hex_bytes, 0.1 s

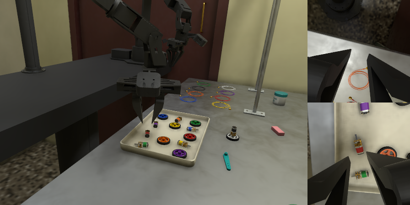R -6 241 521, -1 100 2, 100 1 -1, 23. L 86 176 932, -15 99 3, 42 3 91, 23. Camera 296, 1 35 94, 100 -4 0

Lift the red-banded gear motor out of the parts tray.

80281486C7F6802809A7C800800800800800800A61
